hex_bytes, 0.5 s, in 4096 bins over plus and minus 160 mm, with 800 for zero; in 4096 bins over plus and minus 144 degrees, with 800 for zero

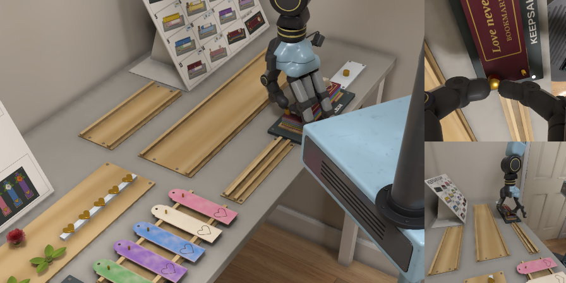R 165 800 1197, 3 100 -3, 64 -4 -77, 8, tips 0 -18 158, 30 104 173, 0 14 161, -30 95 176. Camera 853, 0 60 80, 100 1 0

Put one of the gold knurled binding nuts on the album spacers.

7F27F97F88027E5A51FFF8008068018007F380A8007F37F4800800800
